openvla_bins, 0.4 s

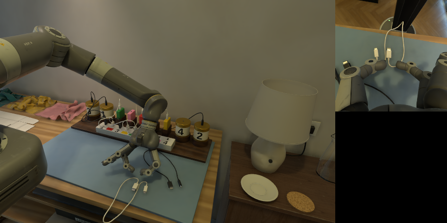R -118 236 793, -23 97 -6, -96 -22 19, 22, tips 0 -23 158, 30 123 158, 0 22 160, -30 125 157. Base. Camera 627, 4 -89 -45

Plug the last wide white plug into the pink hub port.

145 140 121 129 111 120 31 128 128 128 128 128 128 128 127 128 128 128 128 128 128 128
